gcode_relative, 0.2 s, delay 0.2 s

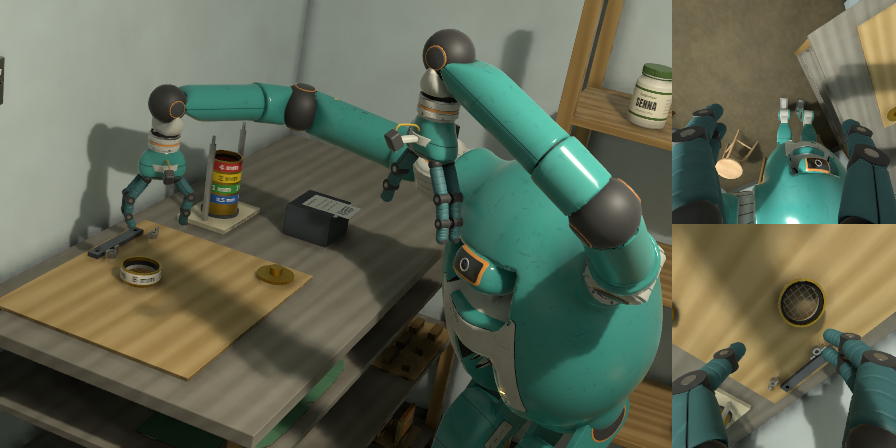R 521 -518 924, -1 -1 -100, 98 -20 -1, 86, tips 0 -52 146, 12 51 147, -12 51 147. L 423 121 1205, 0 0 -100, 0 -100 0, 126, tips 0 75 145, 12 -74 147, -12 -74 147. Base. Camera 1378 1222 1774, -55 -74 -39, -83 53 15

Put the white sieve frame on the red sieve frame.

T1 G91 G1 X8.2 Y7.5 Z-18.6
